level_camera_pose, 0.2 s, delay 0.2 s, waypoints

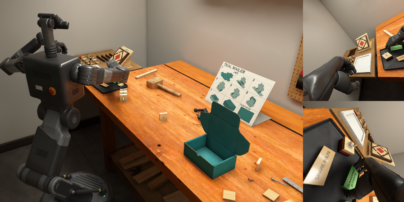R -293 915 2095, 31 93 17, -46 -1 89, 70, tips 15 5 125, 20 90 125, 4 90 125, -12 85 122, -27 87 109. L -662 675 2033, 12 96 23, -43 26 -86, 26, tips 15 -26 124, 21 -67 125, 4 -67 125, -12 -67 121, -27 -70 109. Base. Camera 934, 0 46 89, 100 0 0
R427729774531593517454499589070t500500500i500500500m500500500r500500500l500500500 L334669758512596523457526414026t500500500i500500500m500500500r500500500l500500500 B500500500

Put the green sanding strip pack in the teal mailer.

R427725773532593516454501589056t500512500i501492500m500497499r500501500 L342673758512596523456526414039t500508500i500491500m500491500r500491500l500492500
